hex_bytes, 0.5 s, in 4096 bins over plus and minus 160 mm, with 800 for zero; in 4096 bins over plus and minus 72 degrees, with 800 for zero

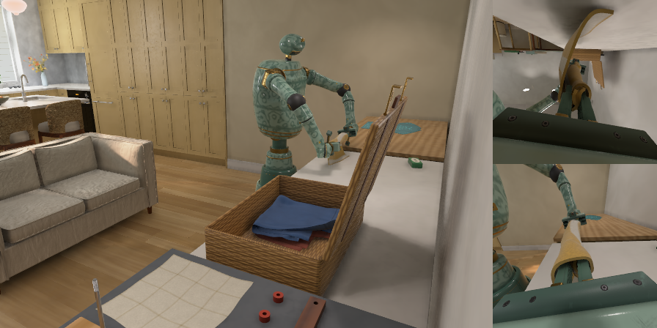R 500 508 1963, 49 7 87, 86 -20 -47, 10. L 599 505 2141, -48 7 -87, 85 -20 -48, 11. Base. Camera 1405, 0 30 95, 100 1 0

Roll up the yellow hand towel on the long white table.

6A35DA82683D7177CDEB69625E18288348D882DEAB800800800
